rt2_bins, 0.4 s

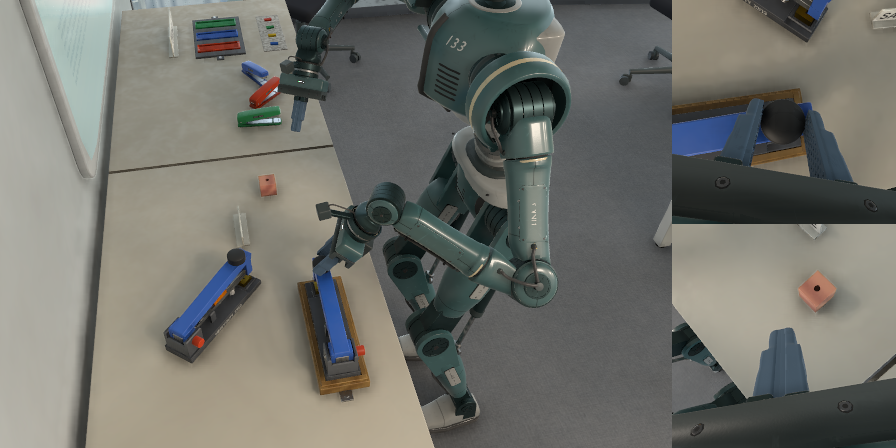R 406 -178 953, 29 50 -82, 86 -51 0, 0. L 419 251 927, 53 -21 -82, -35 -94 2, 36. Base. Camera 561 1119 1860, -14 -71 -69, -98 19 0

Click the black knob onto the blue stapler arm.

0 128 128 128 128 128 128 255 128 129 114 127 129 128 252 128 128 128
